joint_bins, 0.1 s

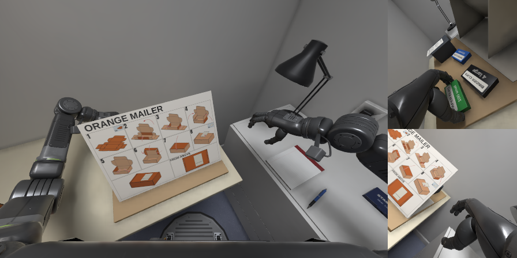R joints -2 72 4 133 76 -47 1, 380 -239 1055, 26 22 -94, 72 60 34, 64, tips 15 7 124, 23 86 125, 6 87 126, -10 41 66, -21 39 60. L joints 33 39 -6 72 78 -91 -68, 494 357 913, 3 -9 -100, -39 92 -10, 76, tips 15 1 124, 23 -90 126, 7 -89 125, -10 -40 60, -21 -40 55. Torso joints 357. Base. Camera 70 0 1445, 64 0 -77, 0 -100 0

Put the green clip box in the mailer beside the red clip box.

128 128 128 128 128 128 128 171 128 128 128 128 128 128 128 128 128 128 128 128 128 128 128 130 130 129 132 129 125 133 161 128 128 128 128 128 128 128 128 128 128 128 128 128 128 128 128 128 128 128
